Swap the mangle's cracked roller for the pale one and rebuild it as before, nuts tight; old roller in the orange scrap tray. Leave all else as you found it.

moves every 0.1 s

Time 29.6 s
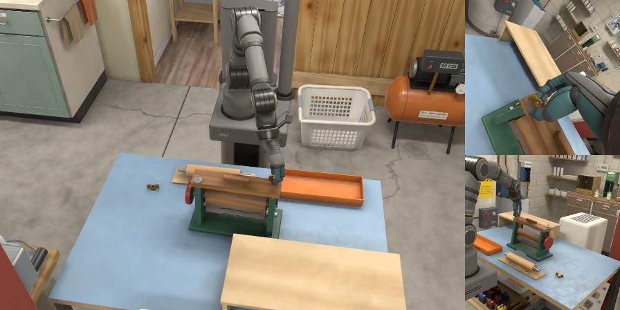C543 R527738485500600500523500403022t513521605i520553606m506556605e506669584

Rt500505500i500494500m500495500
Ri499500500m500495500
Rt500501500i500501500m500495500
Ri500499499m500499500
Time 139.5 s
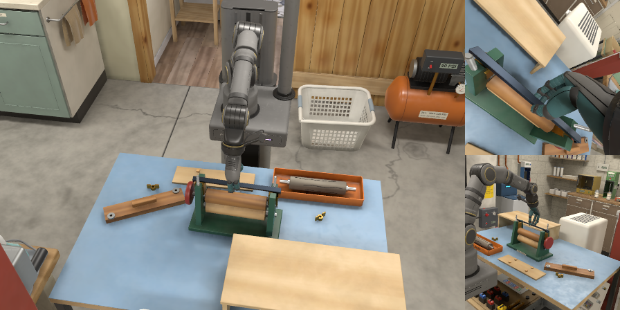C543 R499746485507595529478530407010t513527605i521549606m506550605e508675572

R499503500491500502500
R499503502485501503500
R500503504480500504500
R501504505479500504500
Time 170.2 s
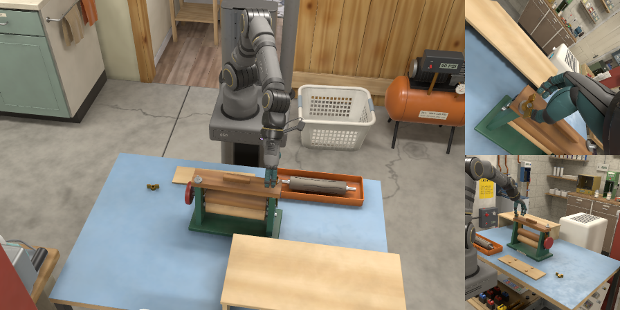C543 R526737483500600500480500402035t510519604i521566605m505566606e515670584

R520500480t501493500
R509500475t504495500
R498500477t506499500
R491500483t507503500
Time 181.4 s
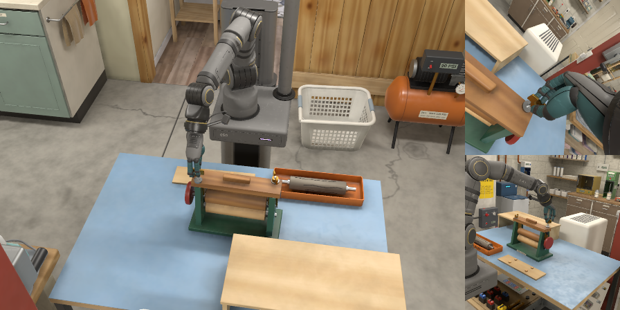C543 R471734486500600499477500403011t513527604i520549606m505550605e506670582

R500503500499501499500
R500505500499500499500
R499506500
R499506500
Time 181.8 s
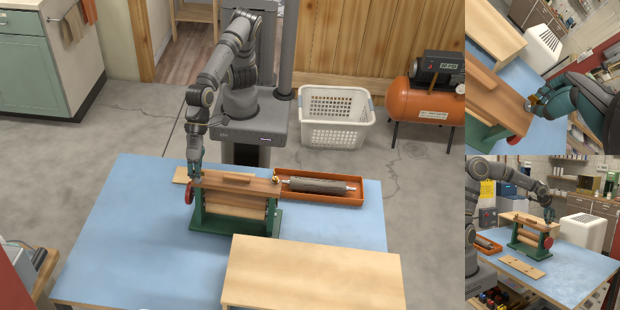C543 R471735486501600499477499403011t513527604i520549606m505550605e506670582

R500506500
R500506500
R499505500
R499504500
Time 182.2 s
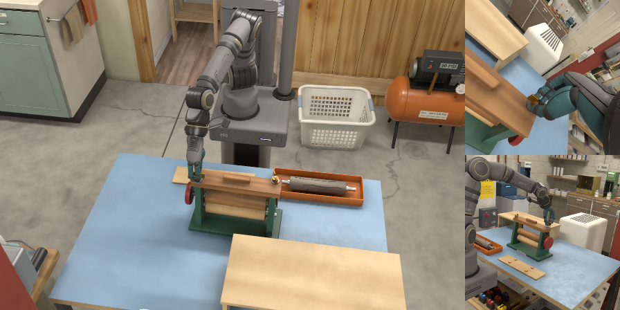C543 R472737486501600499477499403011t513527604i520550606m505550605e506670582

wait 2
Rt500508498i499495499m500496499
Rt500503499i500498499m500499499
Rt500499500i500501500m500501500
Rt500499500i500501500m500501500
Rt500498500i500502500m500502500
Rt500497500i500502500m500502500
Rt500494500i500507500m500506500
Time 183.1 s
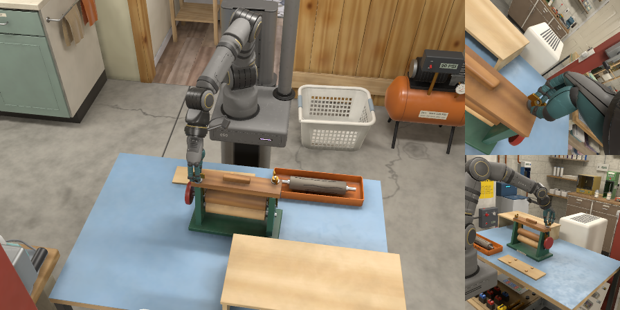C543 R472738486501600499477499403016t513524604i521552606m505553605e506670582

Rt500490500i499512499m500511500
Rt500490500i499512499m500511500
hold
hold
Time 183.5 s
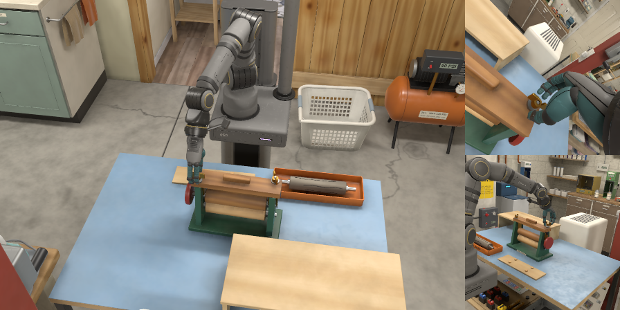C543 R472738486501600499477499403038t512514604i520565605m505564605e506670582

hold
R500499499
R501497497501500500500
R503495494502500501500
R507496486
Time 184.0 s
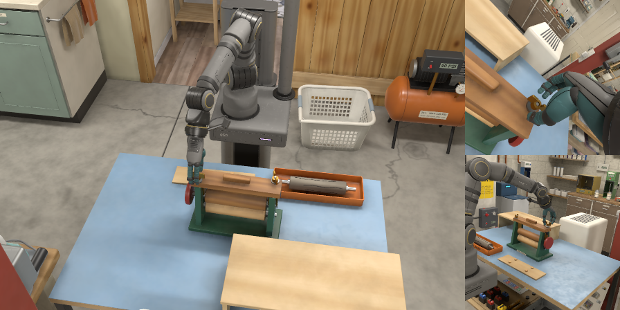C543 R472737486501600499477500403040t512513604i520566605m505565605e506671581

R511498478
R507499471
R499500469
R485500475
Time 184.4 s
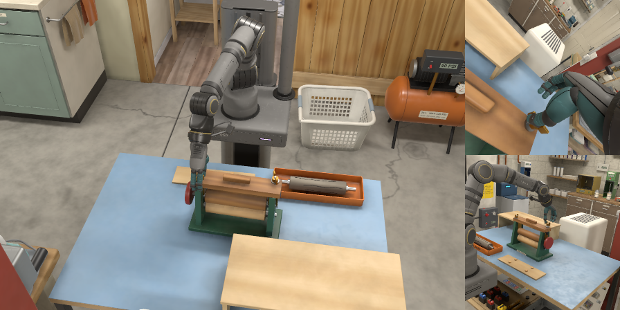C543 R474736478500600501476501403044t512509605i520566605m505565605e508675574

R475501485t501504500
R470500501t500505500
R472500515t499506500
R484500526
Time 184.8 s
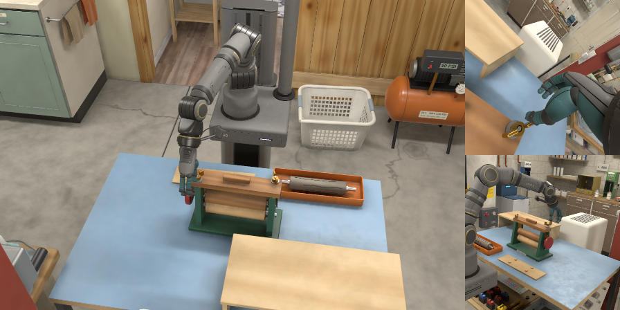C543 R466736475500600501477501403040t515514605i520566605m505565605e505677570

R497500531t497502499
R513500527
R524500517t497497500
R530500502t498495500
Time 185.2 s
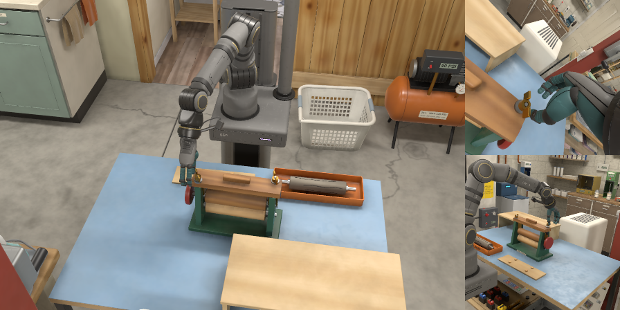C543 R468736484500600500476500403035t511518604i520566605m505565605e505672579

R528500488t500494501
R517500476t502494501
R505500469t504496501
R489501472t506500500
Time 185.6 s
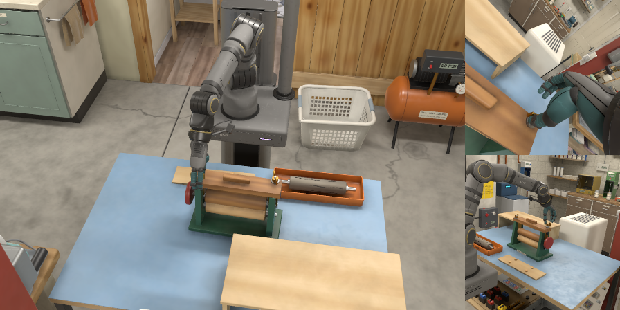C543 R475736479500600501477501403045t509508604i520566605m505565605e507674575

R477501479t506503500
R470500495t504506500
R470500509t501507500e492499500
R480499522t498507500e496491513
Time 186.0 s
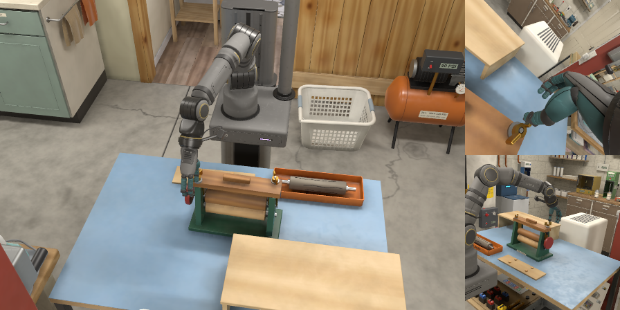C543 R467737475501600501476501403042t518511605i520566605m505565605e505677570

R491500529t496505500
R507500529t495501500
R520501522t495498500
R528501508t496496500
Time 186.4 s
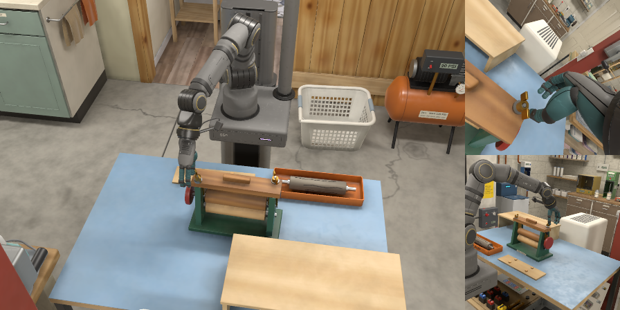C543 R467737484500600500476500403035t513519604i520566605m505565605e505672578

R529500493500500500500t498494500
R522500479t500494500
R511499471t503495500
R495500470t505498501
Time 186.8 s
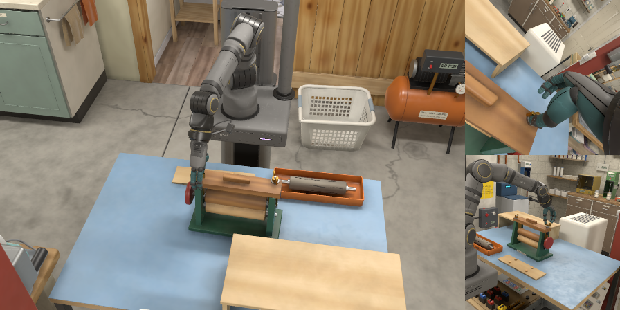C543 R474737480500600500477500403044t507509604i520566605m505565605e508673576

R481500475t506502501
R471501489t505505500
R469500504t503508500
R476500519t500508500
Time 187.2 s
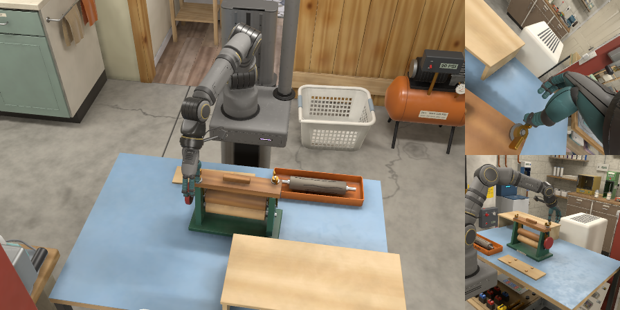C543 R469737474500600501476501403045t516508605i520566605m505565605e505677570

R486500528t497506500
R502501530t496502500
R516501525t495499500
R527500512t496496500
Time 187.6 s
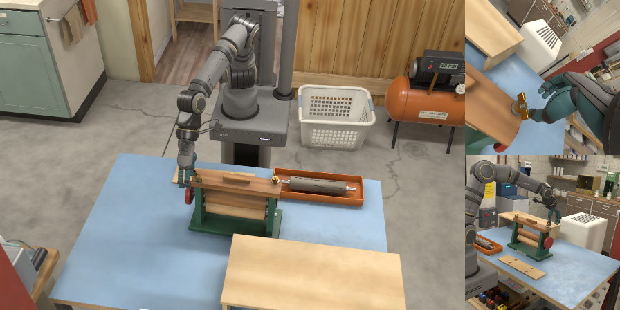C543 R466737483500600500476500403035t513519604i520566605m505565605e504672577

R530500499t498495500
R524499483t500494500
R515500473t502495500
R500500470t504497500
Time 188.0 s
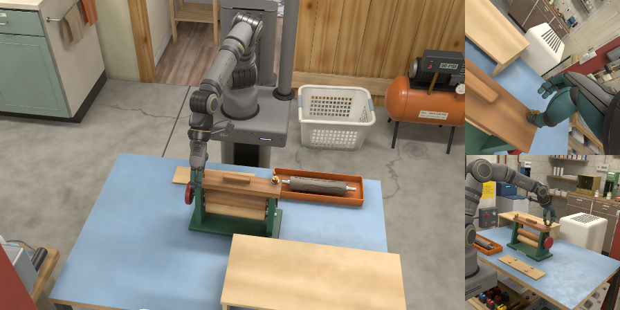C543 R474737480500600500477500403043t508511604i520566605m505565605e507673577

R486500473t505501500
R474500485t505504500
R469500498t503506500
R473500514t500507500e493497504
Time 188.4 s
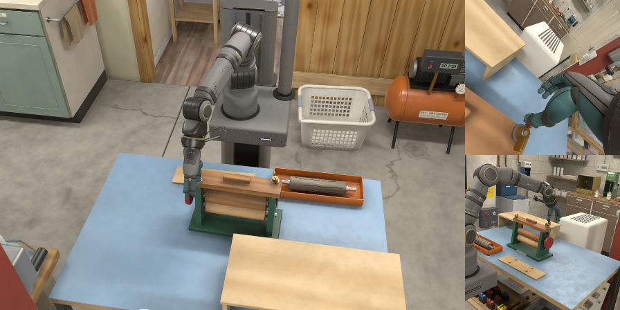C543 R469737474500600500476500403044t516509604i520566605m505565605e505677570

R481500525t498506500
R497500530t496503500
R511501528t495500501
R524501517t495497501
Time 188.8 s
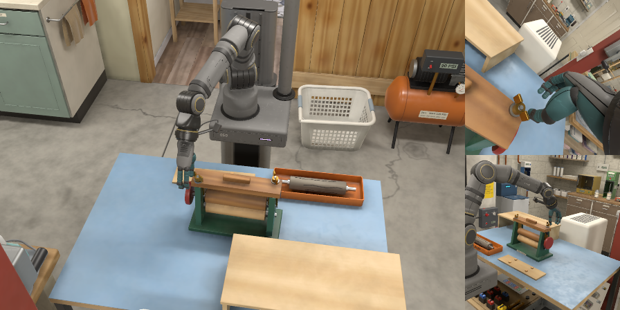C543 R466737482500600500476500403035t514518604i520566605m505565605e505673576

R530500504t497495501
R525500488t499495500
R517500478t502495500
R505500476t504496500
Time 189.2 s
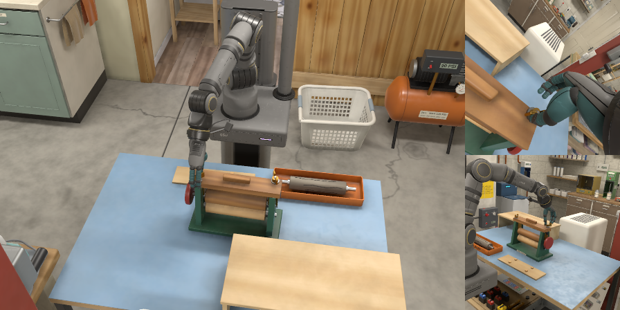C543 R474737481500600500476500403041t507512604i520566605m505565605e507672577

R497500479t506499500
R491500485t506503500
R490500490t506506500
R492500493t504510500
